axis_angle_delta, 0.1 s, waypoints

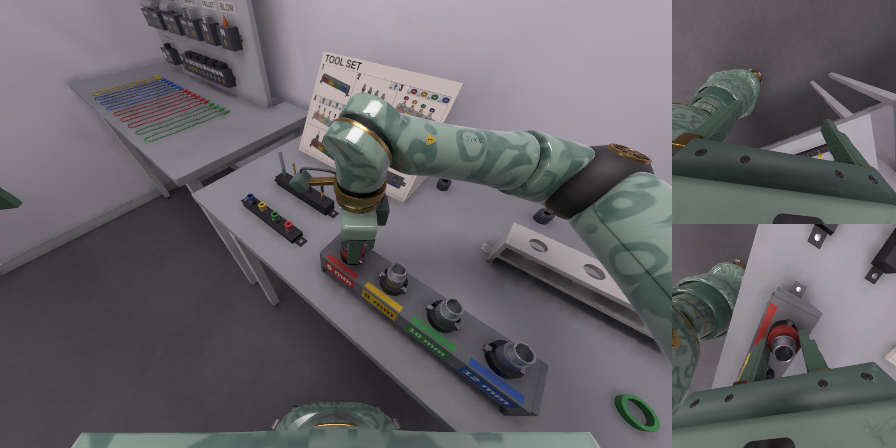R 403 -31 966, 1 0 -100, 100 -2 1, 41. L 312 401 1113, 0 1 -100, 98 19 0, 110. Base. Head 0 50. Camera 170 0 1305, 64 0 -76, 0 -100 0

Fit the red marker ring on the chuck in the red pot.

right position: 0.0 0.0 -0.1; gripper: 3.1
left position: 0.1 0.0 0.1
base: 0.0 0.0 0.0
